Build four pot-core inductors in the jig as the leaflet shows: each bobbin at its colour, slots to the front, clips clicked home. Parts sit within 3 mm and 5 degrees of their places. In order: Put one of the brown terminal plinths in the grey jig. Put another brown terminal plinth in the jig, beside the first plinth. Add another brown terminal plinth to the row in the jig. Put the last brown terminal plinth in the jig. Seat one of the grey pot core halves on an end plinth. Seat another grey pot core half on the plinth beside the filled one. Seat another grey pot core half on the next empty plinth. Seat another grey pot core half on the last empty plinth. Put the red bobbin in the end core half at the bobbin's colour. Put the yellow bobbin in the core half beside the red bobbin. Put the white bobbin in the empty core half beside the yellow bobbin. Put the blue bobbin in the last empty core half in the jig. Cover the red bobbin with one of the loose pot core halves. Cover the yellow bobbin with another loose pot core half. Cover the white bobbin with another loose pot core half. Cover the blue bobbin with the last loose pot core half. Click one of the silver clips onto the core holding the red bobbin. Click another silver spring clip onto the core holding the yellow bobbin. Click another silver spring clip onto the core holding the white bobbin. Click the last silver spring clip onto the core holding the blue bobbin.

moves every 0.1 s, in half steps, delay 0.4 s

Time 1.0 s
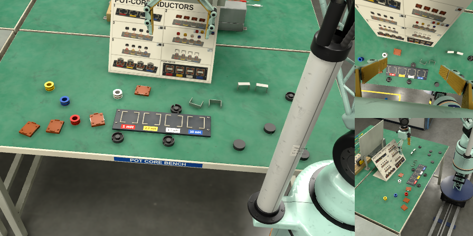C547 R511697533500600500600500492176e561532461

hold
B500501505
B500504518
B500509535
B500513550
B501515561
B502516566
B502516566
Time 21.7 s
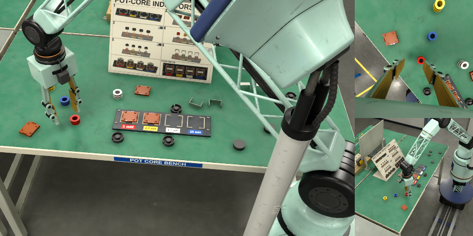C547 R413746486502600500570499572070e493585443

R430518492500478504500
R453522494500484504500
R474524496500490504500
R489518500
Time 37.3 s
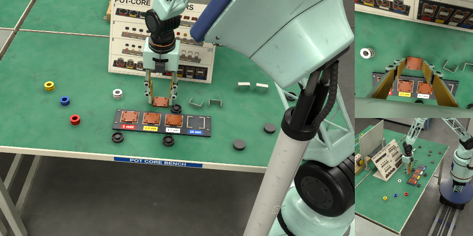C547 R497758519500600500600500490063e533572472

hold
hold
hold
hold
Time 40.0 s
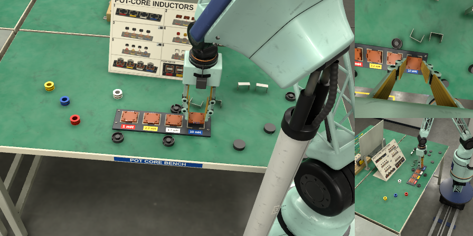C547 R529751493500600500600500493055e551555459

R499524502
R500514500
R500510500
R500510500
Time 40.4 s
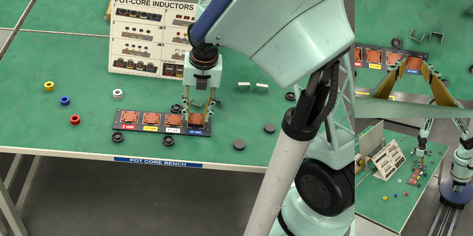C547 R529751493500600500600500493055e551556460

R500506500
hold
hold
R500502500500500500510
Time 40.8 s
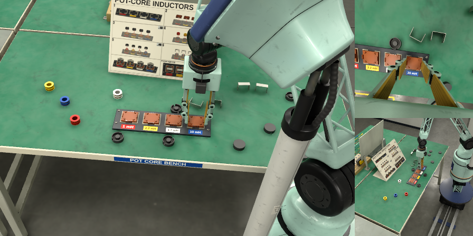C547 R529756493500600500600500493055e549558463

R500502500500500500508
hold
hold
hold
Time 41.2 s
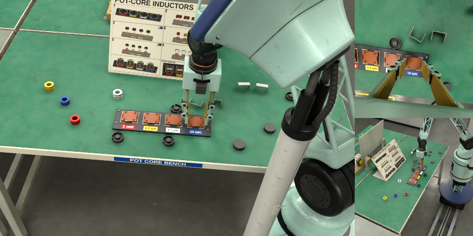C547 R529756493500600500600500493055e549559464

hold
hold
hold
R500488500500500500493
R497474497500502500500
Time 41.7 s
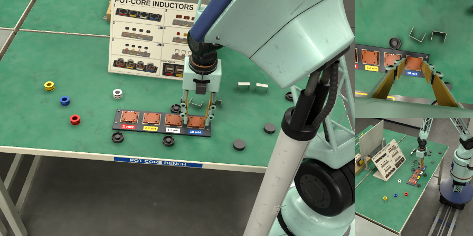C547 R529756493500600500600500493063e549559464

R483462484500510500500
R465462469500518500500
R446472453500526500500
R435484442500528500500
R432494439498528499500
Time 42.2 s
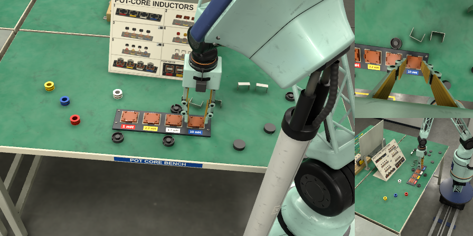C547 R529753492500600500600500491056e550557461

R436500440497528501500
R443510449497524503500
R456516459497518503500
R474520474497512503500
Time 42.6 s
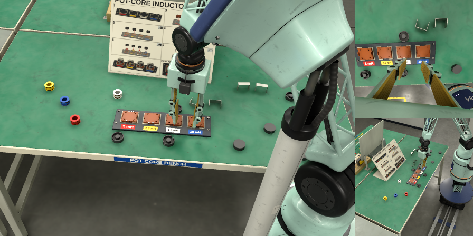C547 R517747482501600501596500472056e546553450

R485522488497508503500
R495518496
R498512499
hold
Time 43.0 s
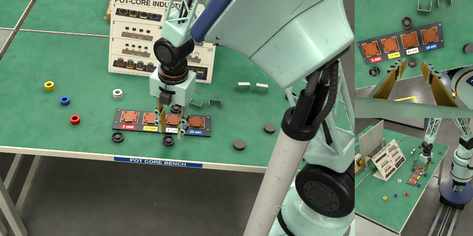C547 R506749472501600501590499457056e536554443

hold
R500500500
hold
hold
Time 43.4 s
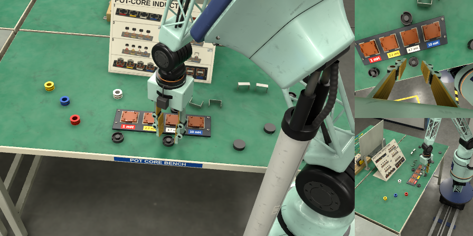C547 R505752471501600500589500455056e533556445

R500516500
R499528502
R499528502
R501516498
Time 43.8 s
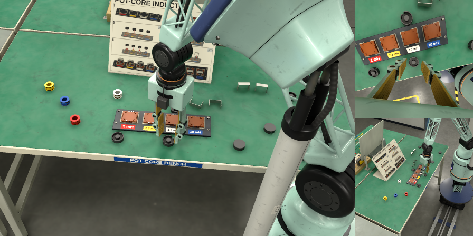C547 R505753471500600500589500455056e533556445

R500508500
hold
hold
R500500500500500500471
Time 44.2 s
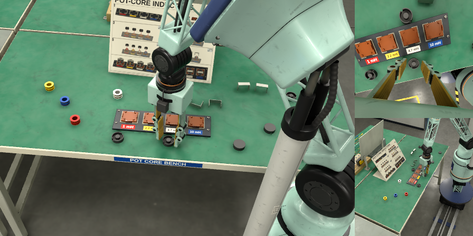C547 R505757471500600500589499455056e530559448

hold
hold
hold
hold
hold
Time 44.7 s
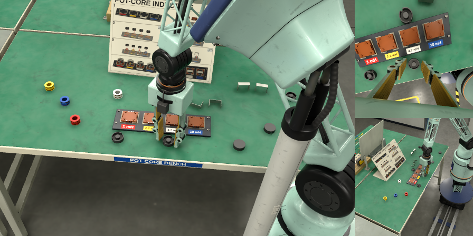C547 R505758471500600500589500455056e529560449

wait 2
R500486500
R497468501500498500500
R485452511500486500500
R467446523500472500500
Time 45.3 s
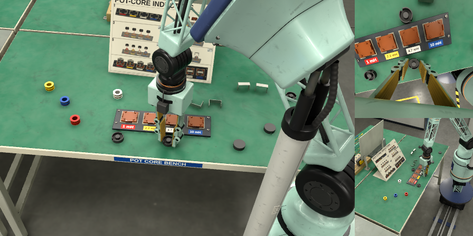C547 R505758471500600500589500455040e529560449

R448456538500464500500
R436470548500462500500
R431486554500462500500
R432490553500462500500
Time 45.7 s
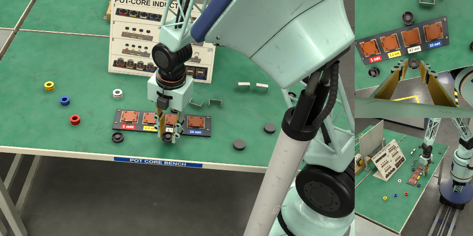C547 R503752472500600500591500459040e533556445

R429496554501464503500
R430502552503464503500
R433510549503464503500
R441514545503466503500
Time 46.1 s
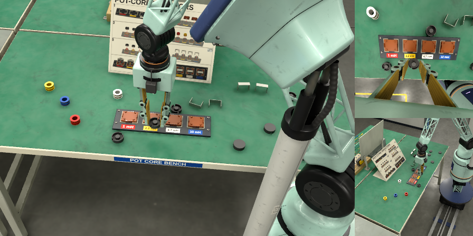C547 R491744481501600499599499486040e532556445

R457522532503474503500
R476526518503484503500
R488522508503492503500
R497512501
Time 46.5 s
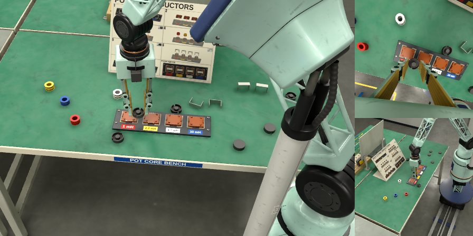C547 R476745492502600499599499513040e525563450

hold
hold
R500502500
hold
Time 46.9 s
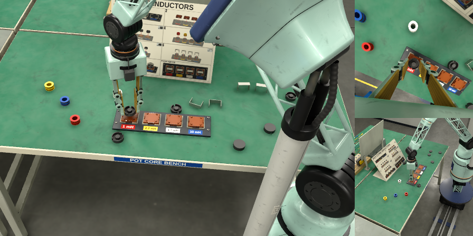C547 R469749497501600500596499527040e520568454

hold
hold
R500508500
R500518500
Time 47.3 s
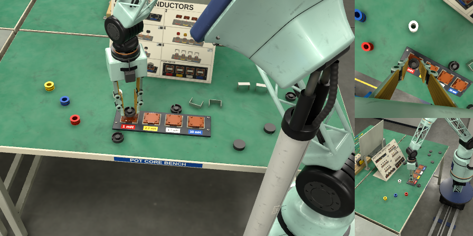C547 R469750497500600500596500527040e520568454

R499518502
R500512500
hold
hold
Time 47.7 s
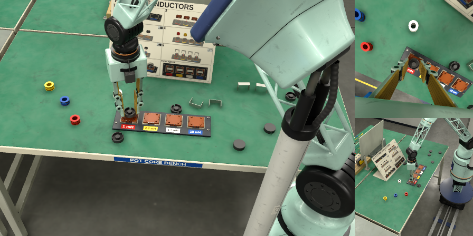C547 R469751497500600500596500527040e520568454

R500500500
hold
R500500500500500500515
hold
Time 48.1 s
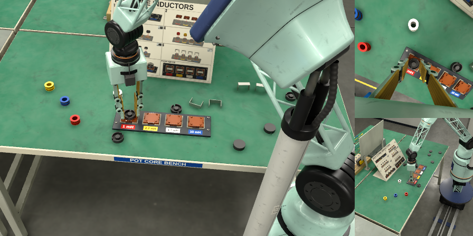C547 R469754497500600500596500527040e518570455

hold
hold
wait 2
R500486500500502500500
R497472497500506500500
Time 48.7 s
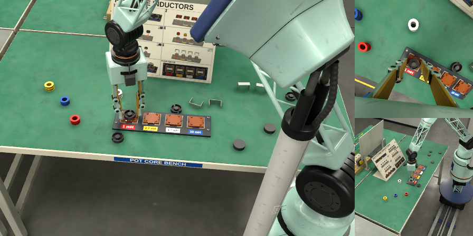C547 R469754497500600500596500527056e518570455

R491464475500526500500
R481472450500548500500
R477484433500560500500
R474494429500562500500
R474504429498560499500
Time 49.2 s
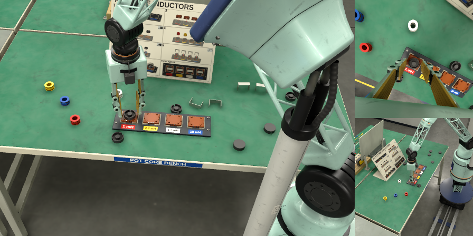C547 R469751497500600500597500525055e519568454

R476512435497556501500
R484524455497544501500
R491528473497530501500
R496524490497514501500
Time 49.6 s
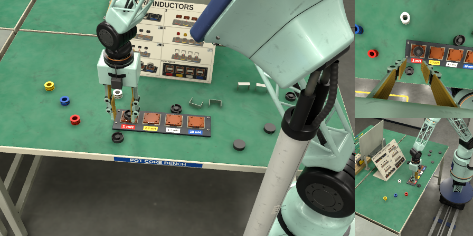C547 R465747486500600501600500490055e518564444

R499512497497504501500
hold
hold
hold
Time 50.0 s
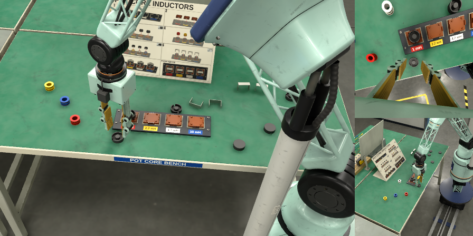C547 R461751474501600501588500452055e513566440

hold
R500516500
R499530502
R499530502
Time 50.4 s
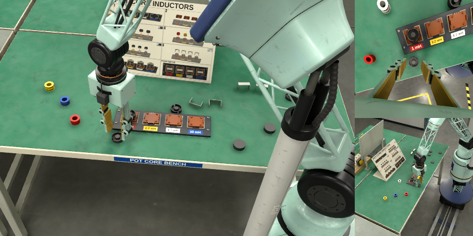C547 R461752473500600500587500451055e512567441

R502516501
R500506500
hold
hold
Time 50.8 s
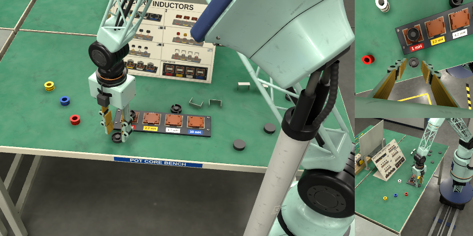C547 R461756473500600500587500451055e510569442

R500500500500500500471
hold
hold
hold
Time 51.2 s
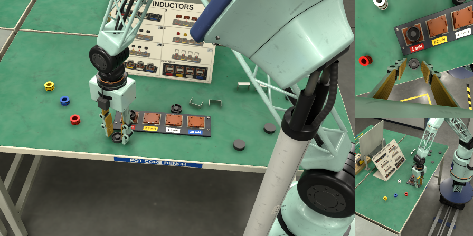C547 R461758474500600500587500451055e509570443

hold
hold
hold
hold
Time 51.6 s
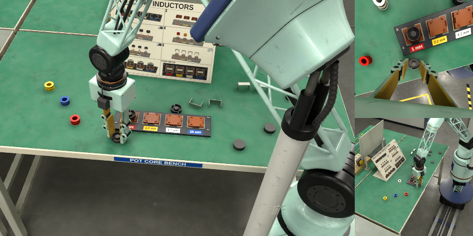C547 R461758474500600500587500451041e509570443

R500484500
R504468501500498500500
R513454510500484500500
R527452519500470500500
R540460529498464499500
R548470536498462499500
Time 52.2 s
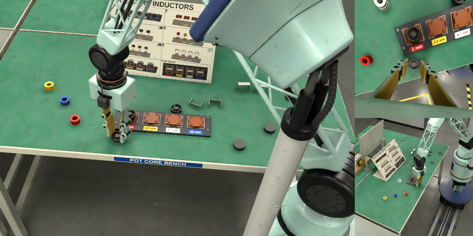C547 R461756474500600500587500451040e510570442

R552484542501462498500
R555488541501462498500
R555496541501462496500
R554500543501462496500
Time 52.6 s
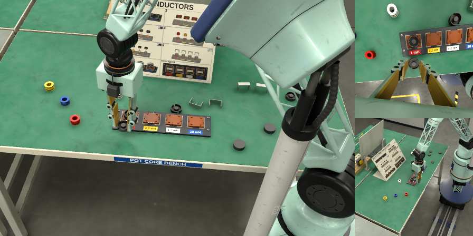C547 R467747478499600500596501472040e518563442

R554504543503464497500
R553510540503464499500
R540518529501470498500
R525524519501480498500
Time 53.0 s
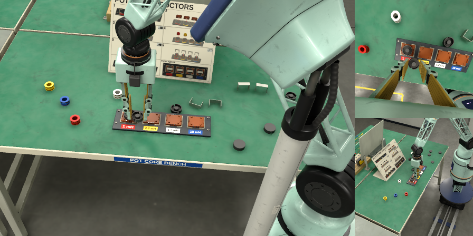C547 R479745487499600499600501501040e527560447

R510520508
R503512503503498499500
R500504500
R500502500
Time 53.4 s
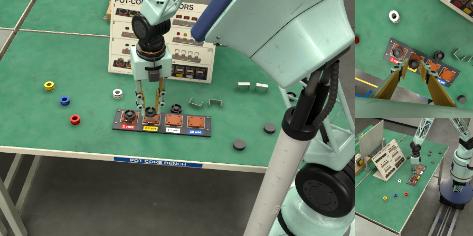C547 R489748495499600499597501525040e532561453

hold
hold
hold
R500510500
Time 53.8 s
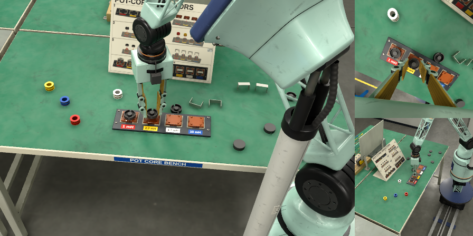C547 R489750496500600500596500527040e530562455

R500518500
R499518502
R500512500
R500508500
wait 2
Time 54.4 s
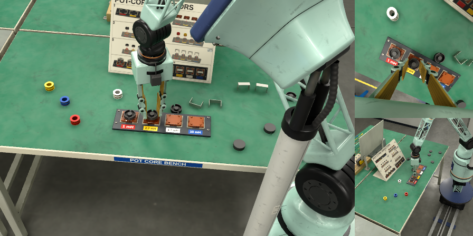C547 R489752496500600500596500527040e529564456

R500500500500500500515
hold
hold
hold
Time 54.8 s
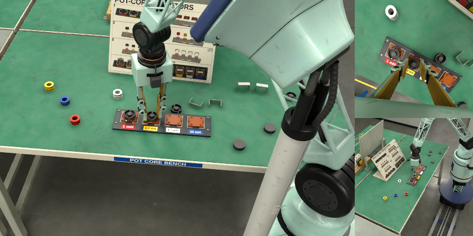C547 R489754496500600500596500527040e528565457

hold
hold
hold
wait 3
R500488500500500500493
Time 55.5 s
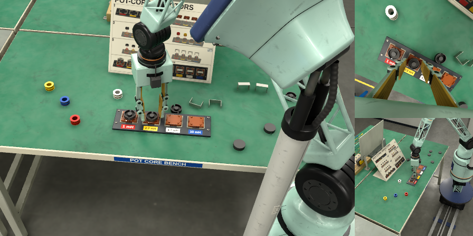C547 R489754496500600500596500527055e528565457

R504474501
R523464513500508500500
R546466529500516500500
R567478542498520499500
R576492547498522499500
R570504545501520498500
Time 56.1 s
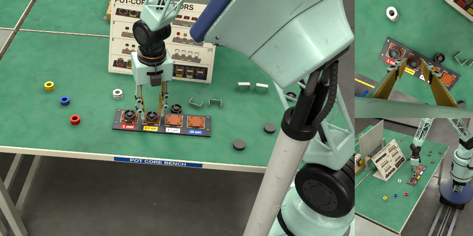C547 R490751496500600500596500527055e530563456

R559508536501518498500
R538518524501512496500
R522522515501508496500
R507518505
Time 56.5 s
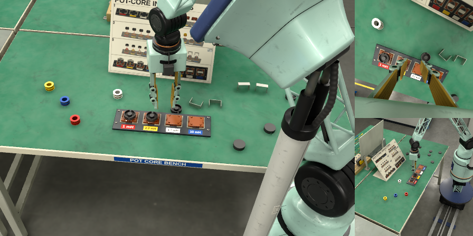C547 R502746504499600499599501513049e540559459

R502510501
R499504497
hold
R500502500
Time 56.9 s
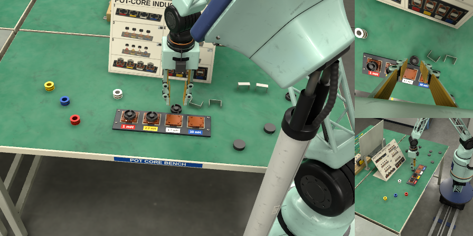C547 R512749510499600499600501503049e545561464

hold
hold
hold
R499518502
